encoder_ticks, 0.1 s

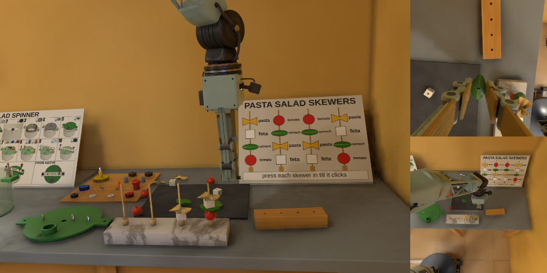R joints -17 38 98 0 42 55, 797 235 137, 3 1 -100, -62 -79 -2, 30. Torso joints 155. Base. Camera 405 -496 404, 40 89 -21, 90 -42 -6
1853,2482,3167,2046,2525,2678,30,155,0,0,2048

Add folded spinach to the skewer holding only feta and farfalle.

1848,2442,3222,2051,2526,2567,1,155,0,0,2048
